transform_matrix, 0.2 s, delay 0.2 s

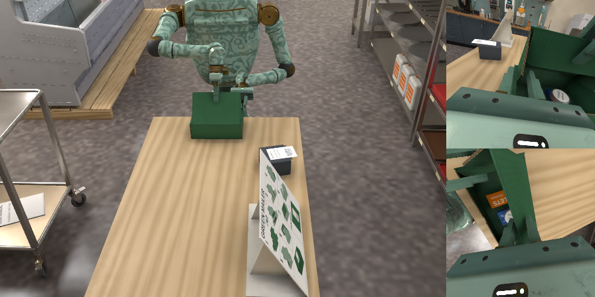R 511 -17 174, 36 -2 -93, 93 -5 36, 22. L 482 95 120, 99 -7 -8, -7 -100 -3, 28. Base. Camera 2308 120 1176, -81 -5 -58, -4 100 -4
right matrix: 0.059 0.932 0.358 0.511 0.998 -0.054 -0.024 -0.017 -0.003 0.358 -0.934 0.174; gripper: 0.022
left matrix: 0.080 -0.071 0.994 0.482 -0.034 -0.997 -0.068 0.095 0.996 -0.028 -0.082 0.120; gripper: 0.028
base: 0.000 0.000 0.000

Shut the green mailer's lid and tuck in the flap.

right matrix: 0.063 0.832 0.550 0.489 0.998 -0.049 -0.042 -0.016 -0.008 0.552 -0.834 0.147; gripper: 0.037
left matrix: 0.078 -0.069 0.995 0.459 -0.034 -0.997 -0.067 0.155 0.996 -0.029 -0.080 0.138
